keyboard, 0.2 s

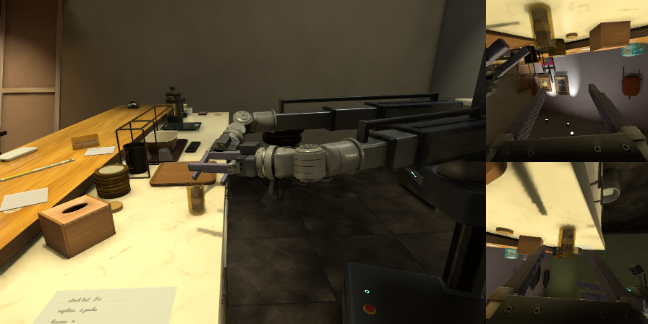R -96 307 756, -38 47 -79, 90 0 -43, 80. L -91 219 642, -92 10 39, -39 -2 -92, 80. Camera 378, 0 33 94, 100 1 0

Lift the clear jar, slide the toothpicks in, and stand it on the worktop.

R> d2 r2 w4
